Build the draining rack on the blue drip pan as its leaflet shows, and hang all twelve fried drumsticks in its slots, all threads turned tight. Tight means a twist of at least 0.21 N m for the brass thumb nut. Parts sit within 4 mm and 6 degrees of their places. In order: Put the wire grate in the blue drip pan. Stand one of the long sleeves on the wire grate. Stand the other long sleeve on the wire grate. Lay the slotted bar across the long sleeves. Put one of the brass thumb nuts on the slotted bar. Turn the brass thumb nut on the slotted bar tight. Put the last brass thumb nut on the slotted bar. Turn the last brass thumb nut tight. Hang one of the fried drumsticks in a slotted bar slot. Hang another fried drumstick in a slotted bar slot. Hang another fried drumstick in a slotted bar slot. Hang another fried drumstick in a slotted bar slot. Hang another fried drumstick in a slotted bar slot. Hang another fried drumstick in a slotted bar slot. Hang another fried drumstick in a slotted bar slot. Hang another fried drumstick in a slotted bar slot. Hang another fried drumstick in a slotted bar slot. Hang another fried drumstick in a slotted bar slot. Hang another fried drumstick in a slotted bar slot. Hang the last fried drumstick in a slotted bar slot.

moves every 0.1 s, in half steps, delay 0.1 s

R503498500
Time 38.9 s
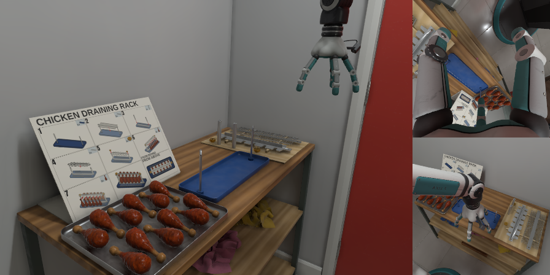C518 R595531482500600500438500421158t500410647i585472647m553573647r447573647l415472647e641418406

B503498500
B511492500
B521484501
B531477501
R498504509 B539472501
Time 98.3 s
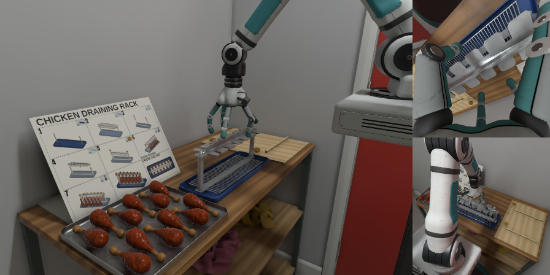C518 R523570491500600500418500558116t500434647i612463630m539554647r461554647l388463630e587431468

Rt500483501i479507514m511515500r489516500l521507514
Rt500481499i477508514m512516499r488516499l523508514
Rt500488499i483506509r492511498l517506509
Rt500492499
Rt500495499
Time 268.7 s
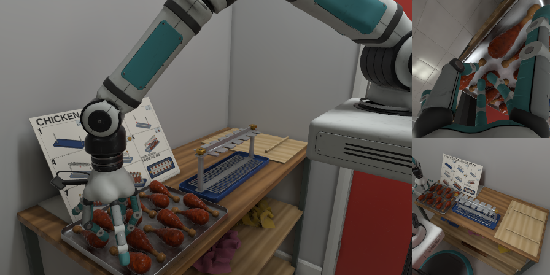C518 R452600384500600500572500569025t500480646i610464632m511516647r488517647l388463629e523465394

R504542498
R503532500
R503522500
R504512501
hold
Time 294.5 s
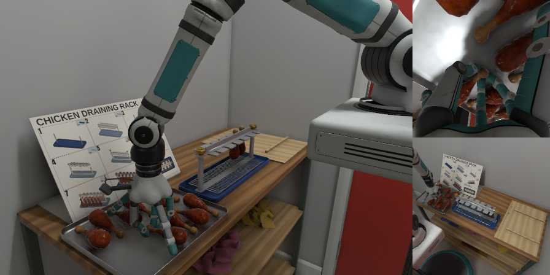C518 R468609404500600500563500578018t500482647i613464629m510515647r491512648l387463629e525461405

Rt500506497i497501503m497495497r503496497l503501503
Rt500508496i494502505m496494497l506502505
Rl506502505
Rt500507497i494502505l506502505
R504494501i494502505r502496498l506502505
R504474501i494502505l506502505
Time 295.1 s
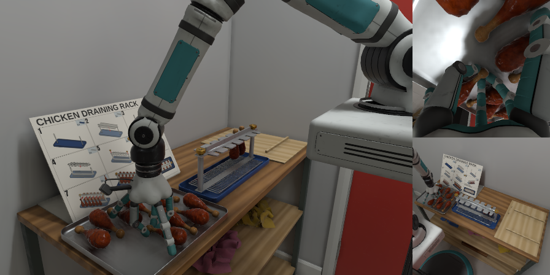C518 R468609404500600500563500578016t500484647i605466635m509514647r491512646l395466635e525461405

R506450499i494502504m497494497l506502504
R512426494i494502504l506502504
R517408490i495501503
R520402490i494502503m499494497r501496498l505502503
R520402493498496499500
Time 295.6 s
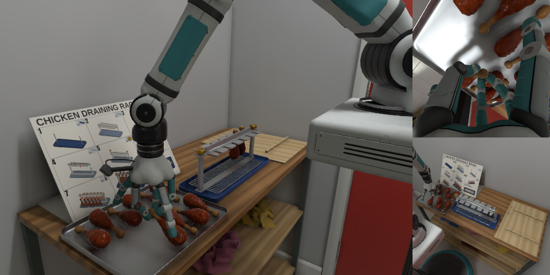C518 R470591403499600500563500578015t500484647i598468641m509514647r492511646l402468641e535446404

R516404515498482499500
R512410544501462498500i499500501m497493497r501499500l503501501
R501440576501442498500
R491472596500428500500r500502501
R488490606500424500500
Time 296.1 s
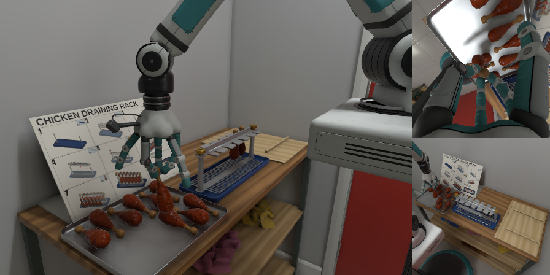C518 R472571414500600500533500594014t500485647i594469643m511514647r492509646l407470643e546437411

R493492607501422498500r502499498
R501492606501422498500
R509492602500422500500
R519494599500420500500
R526496599502420501500
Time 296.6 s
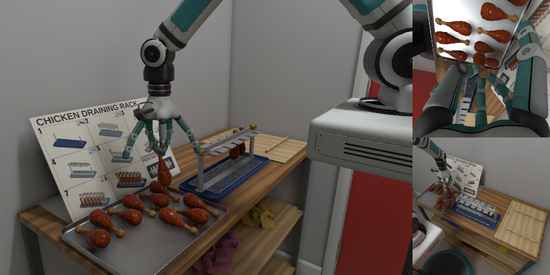C518 R472569446500600499454501589014t500485647i594469643m511514647r493510645l407470643e545439423

R534496598502422501500
R541496595500422500500
R548496593500422500500m495493496r501500500
R552498591502422501500
R554498588502422501500
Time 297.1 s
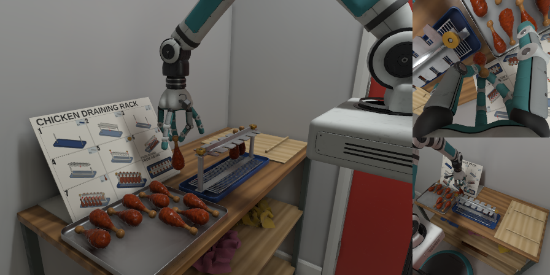C518 R481569470500600499409500541014t500485647i594469643m510514647r493510645l407470643e550439435

R557500585501420498500
R559504581501420498500
R561506575502422501500
R564506568502422501500
R568508563500422500500
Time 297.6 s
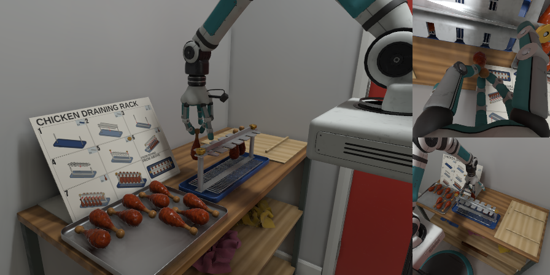C518 R497570492500600500405499468014t500485647i594469643m510514647r493510645l407470643e557440445

R567510557501426498500
R563510549503432500500
R552512531502450501500
R540514513500470500500
R523510502501486498500
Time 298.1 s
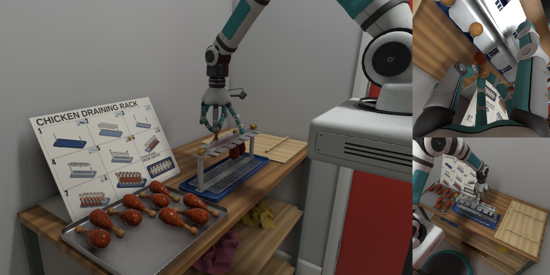C518 R512574505500600500439499421014t500485647i594469643m510515647r493510645l407470643e562440451

hold
R501498498
R501496498500500500500
hold
R504498498t501505497m496494496r501501500l499500500
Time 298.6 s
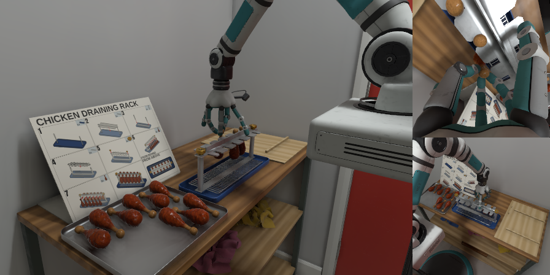C518 R514575505500600500442500418014t500485647i594469643m510515647r493510645l407470643e562440451

R510498493t501504498i501500499m496494497l498499499
R517498488t500503498i503499498m496495497r500502501l496499498
R519498484i505499497m497495497l495498497
R521498486i506498497l494498497
R518502489t500503499i505498497m498495498r500499500l495498497
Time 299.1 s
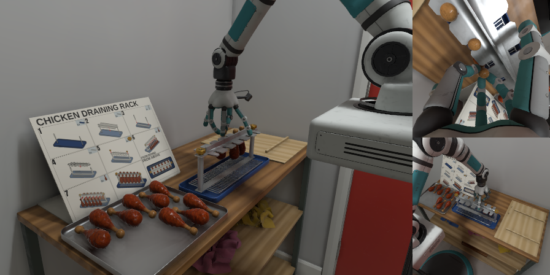C518 R517575503500600500442500418015t500484647i597469641m509515647r493512646l403469641e564438449

R514504491i504498497l496499497
R510504493t500503499i503499498l497499498
Ri503499498l497499498
Ri503499498
Rl498499499
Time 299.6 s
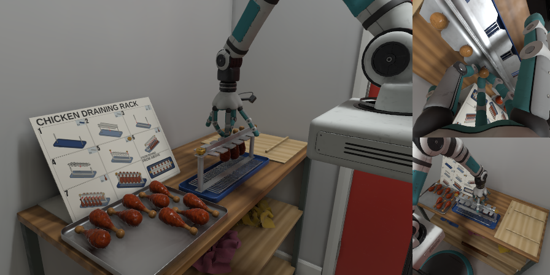C518 R520576501500600500442500418015t500484647i603466637m509515647r493511646l397467637e564438449

Rt500502499i501500499m499497499l499500499
Rt500501500i499500500m500499500l501500500
Rt500499500i499500501m500501500
Rr499501500
Rt500499499m501501499
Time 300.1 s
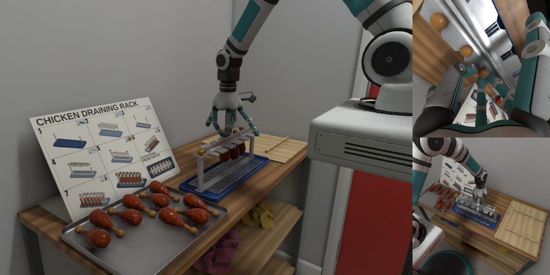C518 R520576501500600500442500418017t500483648i604466637m510515648r493511646l397466637e564438449

Rt500499500r499502500
Rt500497500m502502500r498503500
Rt500497500m502503500r498503500
Ri504499497m501501500r497504500l496499497
Ri506498495l494498496
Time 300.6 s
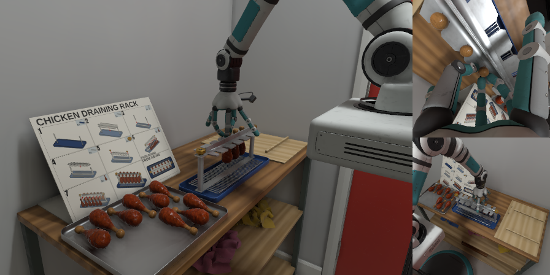C518 R520576501500600500442500418023t500479647i603466637m511518647r491514646l397466637e564438449

R503494500m500499500r498502501l494498495
R503474500t500501500i504499496l494498495
R502456494500504500500i504499497
R506456465500526500500t500501499
R509470432500552500500i506498495
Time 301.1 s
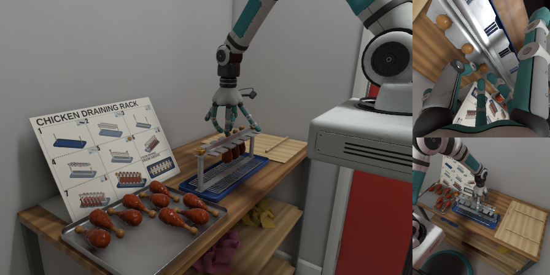C518 R520569500500600500439500421025t500480647i608465633m512517647r488516647l389464630e568433444

R510488410500570500500l499500499
R511504401500578500500
R508514399499580502500i501500499
R504516401499580502500
R497518403498580499500
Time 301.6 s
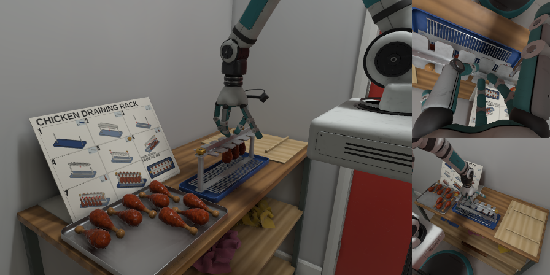C518 R522570472500600501401500485025t500480646i612464630m512517647r488516647l388464629e571427431

R490520406498578499500
R482522410499578502500
R478526412499578502500
R472528414499576502500
R467530418499574502500
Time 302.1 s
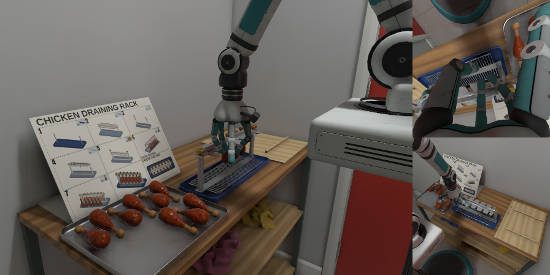C518 R518576449500600501413500549025t500480646i611464631m512517647r488516647l387464629e564427423

R463532420499574502500
R460532420499574502500
R457532421499574502500
R456530422499576502500
R454524421499578502500
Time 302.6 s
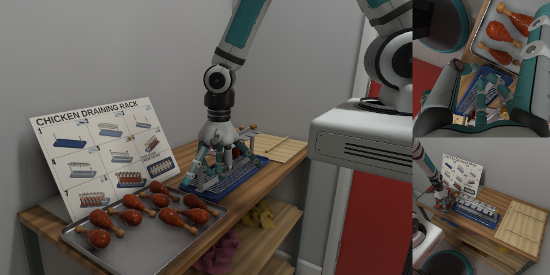C518 R507585426501600501466499594025t500480646i611464631m512517647r488516647l387464629e552433415

R451518421499580502500
R452514427499578502500
R457516438499572502500
R465524454499558502500
R481534476499532502500
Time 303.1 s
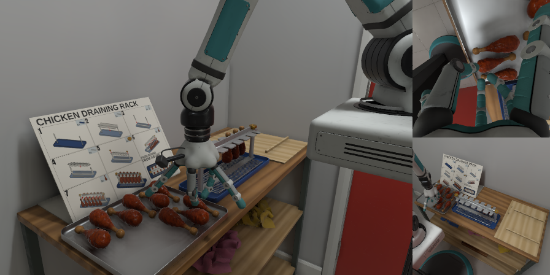C518 R494591407501600501535499594025t500480646i611464631m512517647r488516647l387464629e542440406

R496534492499512502500
R503518500
hold
hold
hold
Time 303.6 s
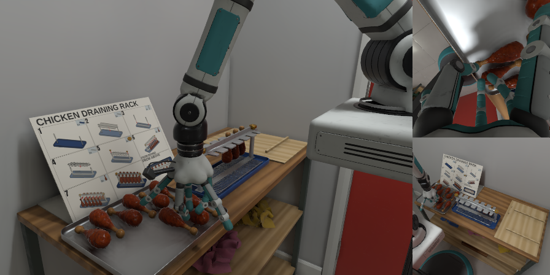C518 R492596405500600500544500590025t500480646i611464631m512517647r488516647l387464629e539443405

R504518501
R506536499500502500500
R506542499
R504538498
R503532500
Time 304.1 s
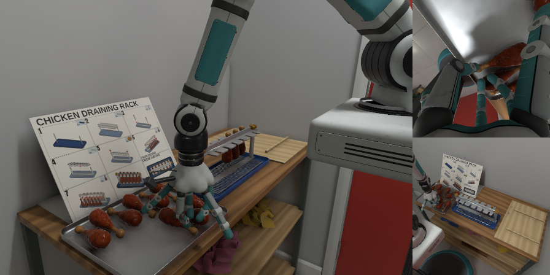C518 R493604404501600500545499589025t500480646i611464631m512517647r488516647l387464629e533449405

R502524501
R504512501
hold
R503498500
hold
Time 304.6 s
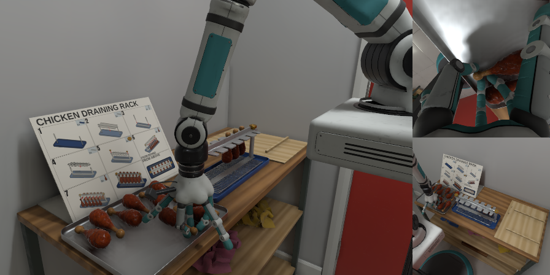C518 R493609404500600500545500589024t500480646i611464631m512517647r488516647l387464629e531451405

Rt500501501m499498500r501498500
Rt500504501m497495500r503496500
Rt500505500r503496500
Rt500506500m496495500r504495500
Rt500501499m496495499r500499499
Rt500505497i501500499m498497497r503496497l501500501
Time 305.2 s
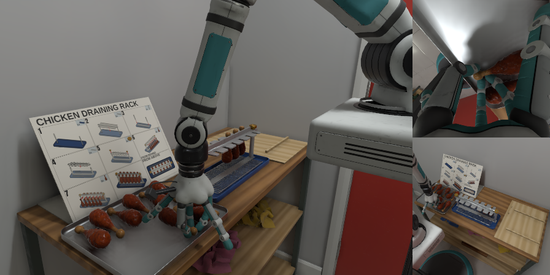C518 R493608404500600500545500589017t500483648i611464631m509513648r490514648l387464629e531451405

Rt500508495i498501502m497495496r504494496l504501504
Ri495501504m498496497l506502505
Rt500507497i494502505l506502505
Ri494502504r503494497l506502505
R502494501i494502504l506502505
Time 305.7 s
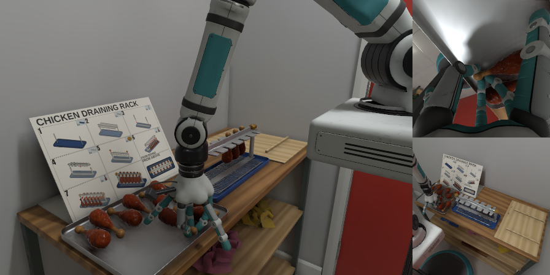C518 R493609404500600500545500589016t500483647i604466637m508512647r491514647l394466635e531452405

R502476501i494502504l506502504
R500452503i494502504l506502504
R495428506i493502504r502494497l506502504
R487412510m499496498l507502504
R486406512i496501502m500497498
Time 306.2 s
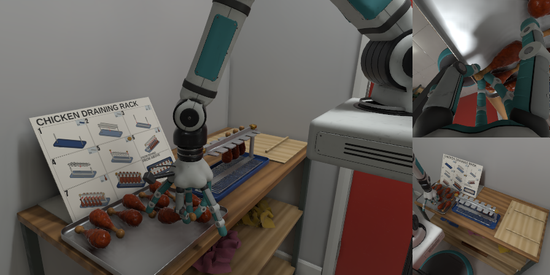C518 R491594406500600500545500589015t500484647i596469642m507511646r491514647l403468641e540442406

R484406515
R481406533500504500500
R478412553500510500500
R477440580500516500500m498499500r502493497
R476470602500522500500
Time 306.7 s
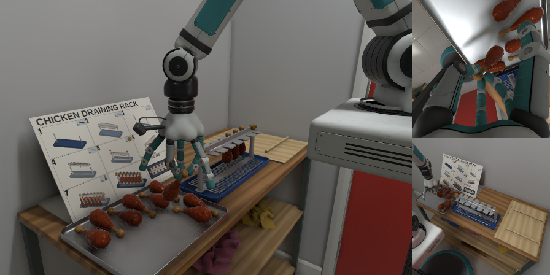C518 R484571421500600500553500585015t500484647i594469642m508511646r490513647l406469643e552432411

R478488613500524500500
R480490617500524500500
R484492618502522501500
R491494616503520500500
R502494614503514500500
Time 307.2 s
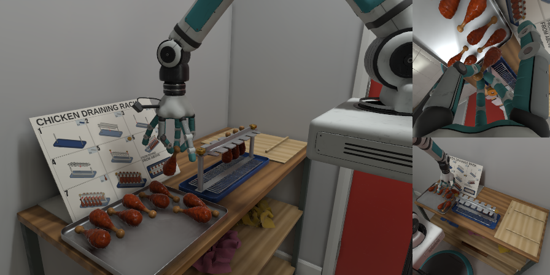C518 R479570450500600499568500573015t500484647i594469642m508511646r489513647l406469643e549437425

R518496613m499499499r504494496
R544500605502492501500
R567504595502480501500
R580506587502476501500
R578508586500480500500
